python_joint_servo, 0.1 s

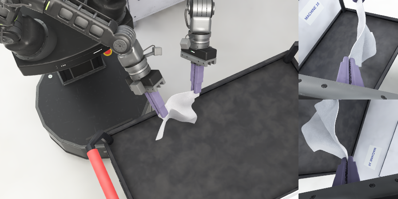R joints -65 35 -26 92 143 -36 -57, 582 139 1139, 67 13 -73, 60 49 64, 2. L joints 95 49 107 118 118 -51 -48, 538 278 1091, 58 -33 -75, -81 -35 -47, 2. Torso joints 587. Camera 1101 -72 2539, -38 13 -92, 42 91 -5
right.servo_j([-1.129, 0.606, -0.449, 1.608, 2.493, -0.631, -1.000])
right.gripper.move(0.002)
left.servo_j([1.666, 0.854, 1.876, 2.055, 2.061, -0.897, -0.845])
left.gripper.move(0.002)
torso.move(0.587)

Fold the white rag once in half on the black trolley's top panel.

right.servo_j([-1.058, 0.550, -0.379, 1.687, 2.514, -0.592, -0.898])
right.gripper.move(0.000)
left.servo_j([1.748, 0.787, 1.947, 2.150, 1.979, -0.867, -0.796])
left.gripper.move(0.000)
